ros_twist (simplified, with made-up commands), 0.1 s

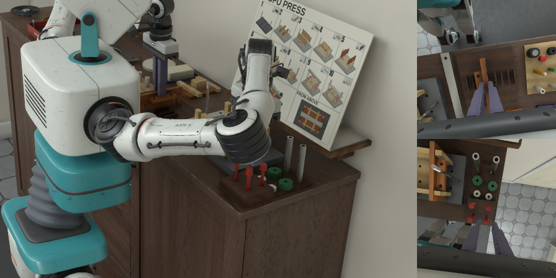R 361 -268 122, 0 0 -100, 9 -100 0, 30. L 376 265 71, 1 0 -100, -9 100 0, 11. Base. Camera -438 -1458 913, 44 77 -46, 88 -48 5

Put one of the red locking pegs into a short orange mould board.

right_twist: {linear: {x: 0.000, y: 0.000, z: 0.000}, angular: {x: 0.00, y: 0.00, z: 0.00}}
right_gripper: {position: 0.030}
left_twist: {linear: {x: -0.001, y: -0.001, z: 0.053}, angular: {x: 0.00, y: 0.00, z: 0.00}}
left_gripper: {position: 0.000}
cmd_vel: {linear: {x: 0.000, y: 0.000}, angular: {z: 0.00}}
